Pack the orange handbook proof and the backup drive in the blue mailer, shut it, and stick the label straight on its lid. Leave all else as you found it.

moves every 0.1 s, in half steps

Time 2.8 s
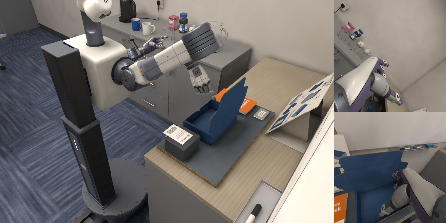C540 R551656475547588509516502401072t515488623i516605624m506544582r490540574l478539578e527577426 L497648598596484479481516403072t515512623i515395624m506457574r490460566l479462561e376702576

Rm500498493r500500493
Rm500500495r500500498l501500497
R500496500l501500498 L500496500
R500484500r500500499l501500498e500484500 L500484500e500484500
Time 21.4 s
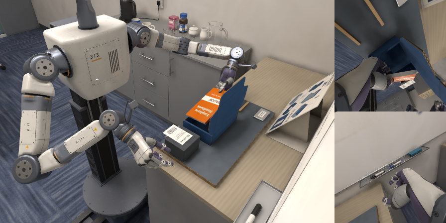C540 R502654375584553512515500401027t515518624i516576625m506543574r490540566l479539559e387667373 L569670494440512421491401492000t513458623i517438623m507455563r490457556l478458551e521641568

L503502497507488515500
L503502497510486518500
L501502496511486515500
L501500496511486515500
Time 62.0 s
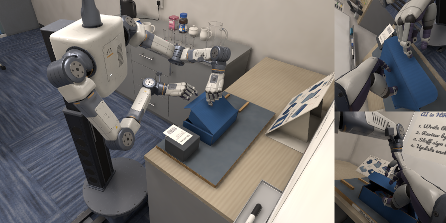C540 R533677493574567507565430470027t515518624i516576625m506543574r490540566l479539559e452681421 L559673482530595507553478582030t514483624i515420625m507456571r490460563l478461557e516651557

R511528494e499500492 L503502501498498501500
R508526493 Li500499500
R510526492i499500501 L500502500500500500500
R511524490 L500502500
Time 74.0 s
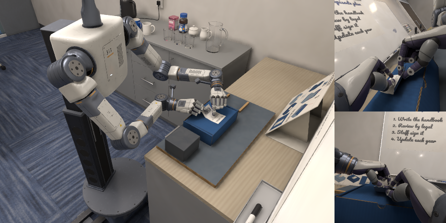C540 R548687478588548498539427444000t515542624i517552625m506545563r490543555l478542551e458678419 L559687473494577436507564576000t515461624i516443626m507456574r490460566l479461559e494674554

L498508501
Lt501503501
Lt501504501
Lt501505501
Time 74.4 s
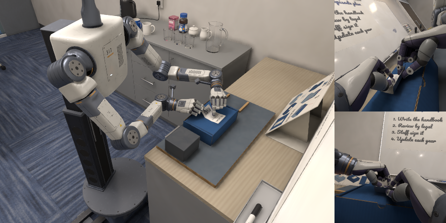C540 R548687478588548498539427444000t515542624i517552625m506545563r490543555l478542551e458678419 L559688473494577436507564576000t515460624i516443626m507456574r490460566l479461559e493674554

hold
Rt502505498i501495498 Lt501506502
Rt500501500i500499500 Lt501506502
Rt500498500i500502500 Lt501507502
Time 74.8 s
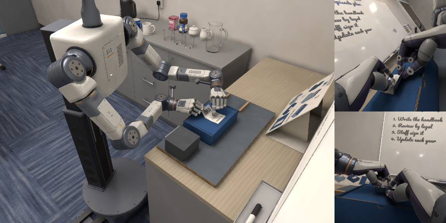C540 R548687478588548499539427444000t515541624i516553625m506545563r490543555l478542551e458678419 L559688473495577436507564576000t515460624i516443626m507456574r490460566l479461559e493674554

Rt500496500i499505500
Rt501494500i499507500m500500502r500499502l500499501 Lt501507502
Rt501493500m500497504r500496504l501497503 Lt501508502
Rt502494500m500499507r500499505l500499504
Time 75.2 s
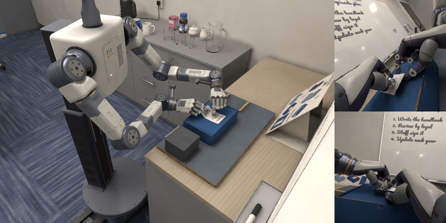C540 R548687478588548499539427444003t513534624i516559625m506543566r490541558l478540553e458678419 L559688473495577436507564576000t515461624i516443626m507456574r490460566l479461559e493674554

Rt502495500m500500504r500499503l500499503 Lt501508502
Rt503497500i500501500m500500503r500500506l500501504
Ri500501500m500500502l501499504 Lt501509502
Rm500500502r500499505l501499504
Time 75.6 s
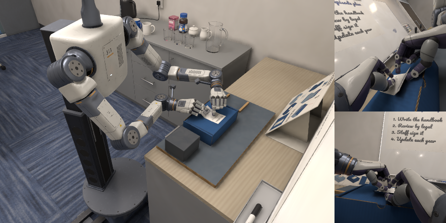C540 R548687478588548498539427444007t514530624i516561625m506543570r490540564l478540558e458678419 L559688473495577436507564576000t515462624i516443626m507456574r490460566l479461559e493674554

Rt504500500m500500502r500500502
Rt504501501m500500502r500500501
Rm500500502
Rt503501501m500500502 Lt502509502
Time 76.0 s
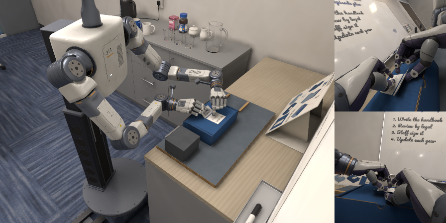C540 R547687478588548499539427444006t515532625i516561625m506543572r490540566l479539559e458678419 L559688473495576436507564576000t515462624i516443626m507456574r490460566l479461559e493674554

Rt503501500m500500502
hold
Rm500501501
Lt501509502
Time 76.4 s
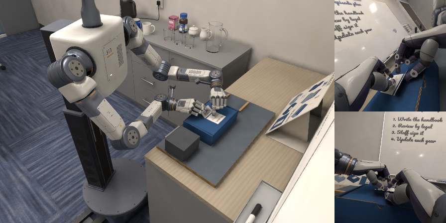C540 R548687478588548499539427444005t516533624i516561625m506543574r490540566l479539559e458678419 L559688473495576436507564576000t515462624i516443626m507456574r490460566l479461559e493674554

hold
Rt499500500
Rt498500500 Lt501510502
hold
R495500504
R488498508t499500500 L499508503
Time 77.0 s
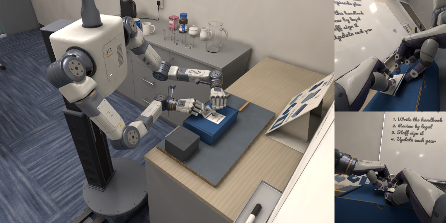C540 R547687479588548499539427444005t516532624i516561625m506544574r490540566l479539559e458678419 L559688473495576436507564576000t515463624i516443626m507456574r490460566l479461559e493674554

R481496513499500498500
R477496514 L499510503
R463500514503496497500
R449504510505492496500t500495500i499505500 L501508502
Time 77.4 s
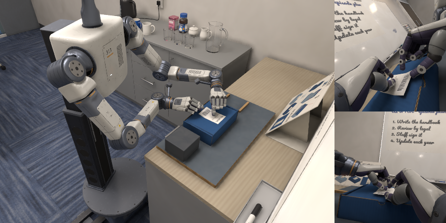C540 R542686481588547500539427444005t515532624i516561625m506544574r490540566l479539559e455679420 L559688473495576436507565576000t515462624i516443626m507456574r490460566l479461559e493674554

R452508501507492496500t500492500i499508500 L505504496
R463512491505492496500 L513498489
R474514485504494494500e488502468 L527498479
R481520481503494497500i500502500 L538502469t497508502
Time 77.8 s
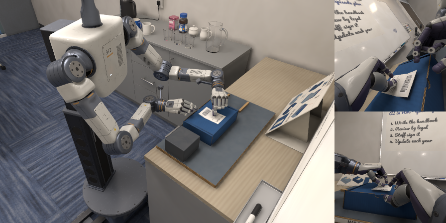C540 R533688481590544506539428443016t515525624i515568625m506544574r490540566l479539559e450681415 L561687472494577436507564576001t518466625i516443626m507456574r490460566l479461559e496673552

R496518480 L534508470
R509514482502498499500 L523510480t495506501
R513510487 L505514496t495506501
R510506492 L490514509t494506501
